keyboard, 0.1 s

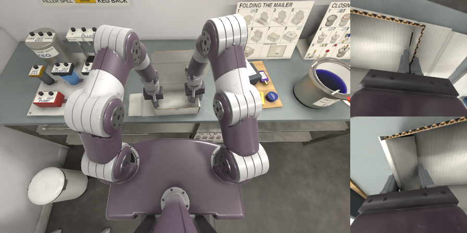R 111 715 428, 13 99 0, -99 13 -6, 49. L -108 728 409, 0 100 0, -100 0 -6, 6. Base. Head 0 66. Camera 745, 0 91 40, 100 0 0

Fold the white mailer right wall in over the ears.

R> d3 r1 x16 L> x6
